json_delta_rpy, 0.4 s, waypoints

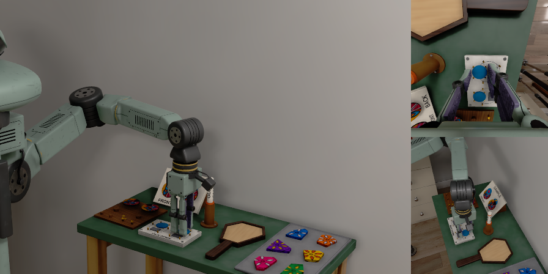R 544 -320 36, 0 0 -100, -100 -7 0, 34. Camera -756 -1289 757, 78 55 -29, 58 -81 3

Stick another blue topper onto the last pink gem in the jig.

{"arm": {"position": {"x": 0.0, "y": 0.0, "z": -0.2}, "grip": 0.18}}
